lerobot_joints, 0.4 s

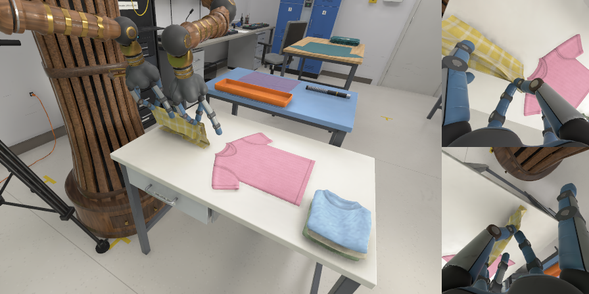R joints 22 61 -120 114 49 -63 5, 371 118 837, -4 26 -96, -16 95 26, 0, tips 0 -9 179, 124 0 174, 0 10 179, -116 0 177. L joints 47 52 -105 101 44 -100 -20, 562 197 838, -5 26 -96, -16 95 27, 0, tips 0 8 179, 116 0 177, 0 -10 181, -116 0 177. Torso joints 478. Base. Camera 1191 -205 1231, -63 53 -57, 61 79 6
{"right_j1.pos": 22.1, "right_j2.pos": 60.7, "right_j3.pos": -119.9, "right_j4.pos": 114.1, "right_j5.pos": 49.0, "right_j6.pos": -63.5, "right_j7.pos": 4.9, "right_grip.pos": 0, "right_thumb_x.pos": 0.0, "right_thumb_y.pos": -9.0, "right_thumb_z.pos": 179.4, "right_index_x.pos": 123.7, "right_index_y.pos": -0.2, "right_index_z.pos": 174.3, "right_middle_x.pos": 0.0, "right_middle_y.pos": 9.7, "right_middle_z.pos": 179.2, "right_ring_x.pos": -115.8, "right_ring_y.pos": 0.0, "right_ring_z.pos": 176.7, "left_j1.pos": 47.1, "left_j2.pos": 51.6, "left_j3.pos": -104.6, "left_j4.pos": 101.3, "left_j5.pos": 44.2, "left_j6.pos": -100.3, "left_j7.pos": -19.9, "left_grip.pos": 0, "left_thumb_x.pos": 0.0, "left_thumb_y.pos": 8.0, "left_thumb_z.pos": 179.1, "left_index_x.pos": 115.8, "left_index_y.pos": 0.0, "left_index_z.pos": 176.7, "left_middle_x.pos": -0.1, "left_middle_y.pos": -9.6, "left_middle_z.pos": 180.5, "left_ring_x.pos": -115.7, "left_ring_y.pos": 0.0, "left_ring_z.pos": 177.2, "t1.pos": 478.0, "forward.pos": 0.0, "left.pos": 0.0, "turn_left.pos": 0.0}

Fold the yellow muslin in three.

{"right_j1.pos": 28.5, "right_j2.pos": 60.4, "right_j3.pos": -124.5, "right_j4.pos": 113.3, "right_j5.pos": 47.2, "right_j6.pos": -54.7, "right_j7.pos": 0.7, "right_grip.pos": 0, "right_thumb_x.pos": 0.0, "right_thumb_y.pos": 18.9, "right_thumb_z.pos": 159.5, "right_index_x.pos": 129.0, "right_index_y.pos": -0.2, "right_index_z.pos": 170.6, "right_middle_x.pos": 0.1, "right_middle_y.pos": -27.6, "right_middle_z.pos": 149.4, "right_ring_x.pos": -115.8, "right_ring_y.pos": 0.0, "right_ring_z.pos": 176.6, "left_j1.pos": 39.4, "left_j2.pos": 50.7, "left_j3.pos": -103.6, "left_j4.pos": 94.3, "left_j5.pos": 42.8, "left_j6.pos": -101.7, "left_j7.pos": -17.9, "left_grip.pos": 0, "left_thumb_x.pos": 0.0, "left_thumb_y.pos": -19.7, "left_thumb_z.pos": 159.5, "left_index_x.pos": 115.4, "left_index_y.pos": 0.0, "left_index_z.pos": 176.9, "left_middle_x.pos": -0.1, "left_middle_y.pos": 30.7, "left_middle_z.pos": 148.5, "left_ring_x.pos": -115.6, "left_ring_y.pos": 0.0, "left_ring_z.pos": 177.3, "t1.pos": 476.9, "forward.pos": 0.2, "left.pos": 0.0, "turn_left.pos": 0.0}
